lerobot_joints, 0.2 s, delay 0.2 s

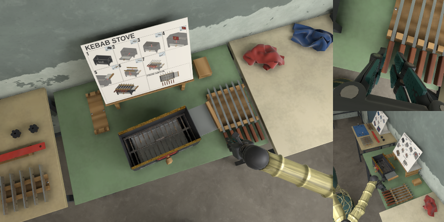R joints 89 89 91 132 70 75 54, 587 -459 85, 41 -6 -91, -15 -99 0, 20. Torso joints 532. Base. Camera 540 -104 1221, 26 -13 -96, -43 -90 0
{"j1.pos": 88.9, "j2.pos": 89.2, "j3.pos": 90.6, "j4.pos": 131.6, "j5.pos": 70.3, "j6.pos": 74.7, "j7.pos": 53.5, "grip.pos": 18, "t1.pos": 531.9, "forward.pos": 0.0, "left.pos": 0.0, "turn_left.pos": 0.0}

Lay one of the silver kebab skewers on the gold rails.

{"j1.pos": 88.0, "j2.pos": 88.4, "j3.pos": 89.2, "j4.pos": 130.1, "j5.pos": 68.5, "j6.pos": 72.4, "j7.pos": 53.0, "grip.pos": 18, "t1.pos": 531.9, "forward.pos": 0.0, "left.pos": 0.0, "turn_left.pos": 0.0}
